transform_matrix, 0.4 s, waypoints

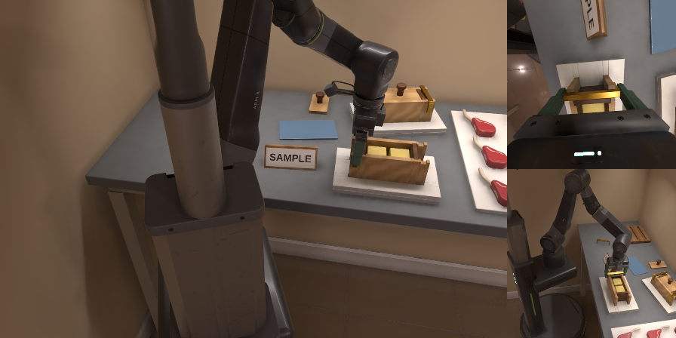R 258 -387 87, 3 6 -100, 92 -40 0, 97. Base. Camera -524 -8 704, 77 -12 -63, -18 -98 -4
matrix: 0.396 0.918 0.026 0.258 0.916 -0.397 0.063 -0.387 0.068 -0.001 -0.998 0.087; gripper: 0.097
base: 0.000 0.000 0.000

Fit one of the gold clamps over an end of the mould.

matrix: 0.398 0.917 0.010 0.258 0.917 -0.398 0.023 -0.387 0.025 0.000 -1.000 0.085; gripper: 0.086
